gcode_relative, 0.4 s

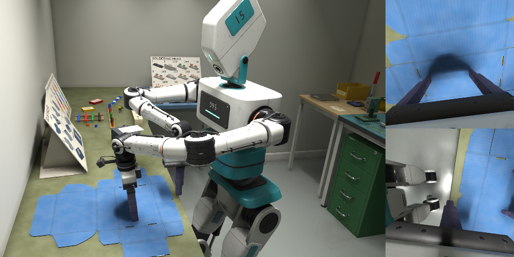R 273 0 841, 1 5 -100, 97 -23 0, 0. L 470 21 836, -12 3 -99, -23 -97 0, 120. Base. Camera 820 1014 1564, -47 -80 -36, -87 48 6

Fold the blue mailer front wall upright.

T1 G91 G1 X1.3 Y-0.1 Z-0.1 A0.0 B0.0 C0.0 S0.4
T2 G91 G1 X0.0 Y0.0 Z0.0 A0.0 B0.0 C0.0 S120.0
